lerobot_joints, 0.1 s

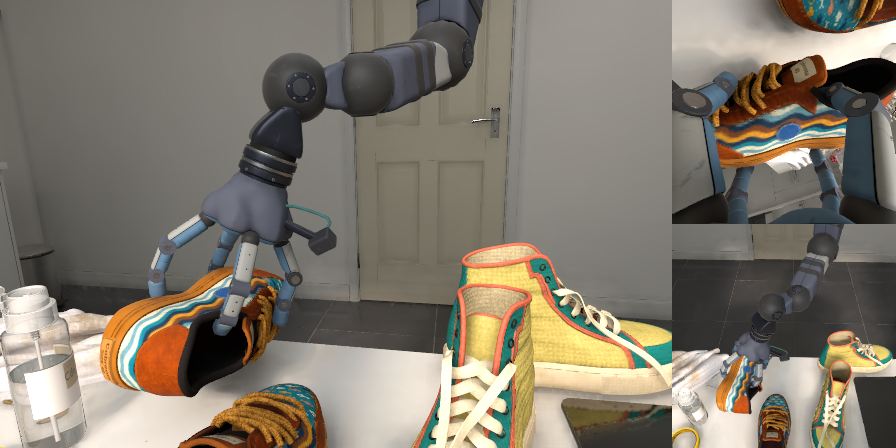R joints -18 18 70 40 -64 -5, 474 29 872, 37 -17 -91, 88 -25 40, 124, tips 0 -76 146, 52 0 145, -2 64 146, -63 3 147. Torso joints 530. Base. Camera 646 513 1073, -56 -80 -23, -81 58 -4
{"j1.pos": -17.6, "j2.pos": 18.1, "j3.pos": 69.6, "j4.pos": 39.8, "j5.pos": -64.5, "j6.pos": -5.1, "grip.pos": 82, "thumb_x.pos": 0.0, "thumb_y.pos": -75.7, "thumb_z.pos": 146.2, "index_x.pos": 52.2, "index_y.pos": -0.4, "index_z.pos": 145.2, "middle_x.pos": -1.9, "middle_y.pos": 64.1, "middle_z.pos": 146.5, "ring_x.pos": -63.3, "ring_y.pos": 2.8, "ring_z.pos": 146.6, "t1.pos": 529.6, "forward.pos": 0.0, "left.pos": 0.0, "turn_left.pos": 0.0}

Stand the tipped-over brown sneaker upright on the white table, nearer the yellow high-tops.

{"j1.pos": -13.2, "j2.pos": 12.4, "j3.pos": 79.8, "j4.pos": 25.9, "j5.pos": -68.5, "j6.pos": 12.4, "grip.pos": 73, "thumb_x.pos": 0.0, "thumb_y.pos": -37.6, "thumb_z.pos": 145.8, "index_x.pos": 13.2, "index_y.pos": 3.2, "index_z.pos": 135.2, "middle_x.pos": 1.0, "middle_y.pos": 15.7, "middle_z.pos": 137.4, "ring_x.pos": -16.2, "ring_y.pos": -5.6, "ring_z.pos": 136.6, "t1.pos": 529.7, "forward.pos": -0.1, "left.pos": 0.2, "turn_left.pos": 0.0}
